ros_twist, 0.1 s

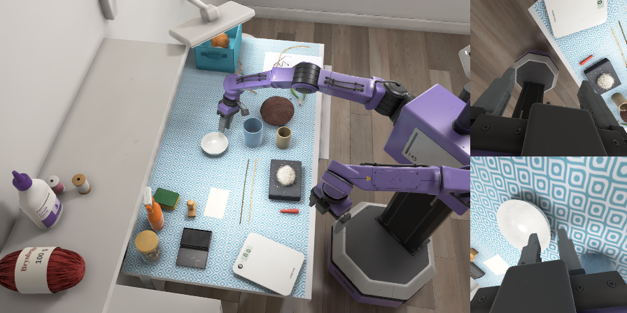R 453 -696 71, 35 9 -93, -90 -24 -37, 28. L 538 -56 386, 0 0 -100, 0 -100 0, 94. Camera 1051 233 1488, -32 -46 -83, -80 59 -2

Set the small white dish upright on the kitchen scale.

right_twist: {linear: {x: 0.014, y: 0.001, z: -0.042}, angular: {x: 0.00, y: 0.00, z: 0.00}}
right_gripper: {position: 0.028}
left_twist: {linear: {x: 0.000, y: 0.000, z: 0.000}, angular: {x: 0.00, y: 0.00, z: 0.00}}
left_gripper: {position: 0.094}
